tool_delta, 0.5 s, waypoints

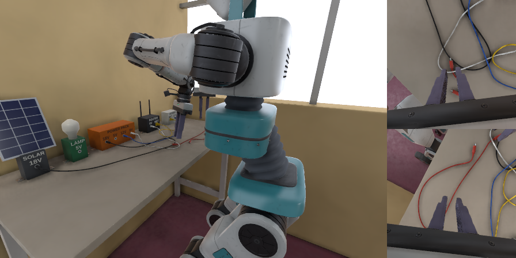R 64 248 1015, -2 98 -17, -99 1 15, 21. L -73 298 827, -16 98 -8, -45 0 89, 21. Base. Camera 352, 1 30 95, 100 -2 0

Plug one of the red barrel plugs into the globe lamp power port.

R500500500 L497500504500500500500 B500500500
